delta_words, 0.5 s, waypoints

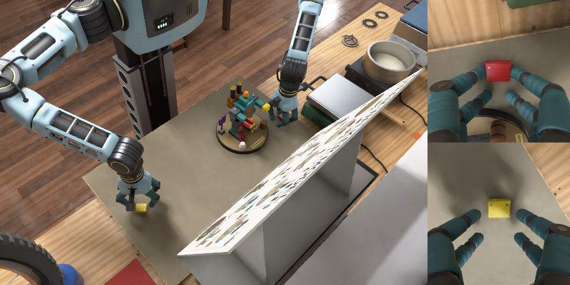R -189 888 436, 0 100 0, -100 0 -4, 44, tips 19 -30 131, 19 30 131, -19 30 131, -19 -30 131. L 247 906 751, 0 100 0, 54 0 -84, 28, tips 19 21 131, 19 -23 132, -19 -17 130, -19 17 130. Base. Camera 1796, 2 81 58, 100 -2 0

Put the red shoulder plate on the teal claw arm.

R right 0 open 1t500500500i500500500m500501500r500500500 L up 14 close 17t500472486i500542475m500533481r500467481 B500500500
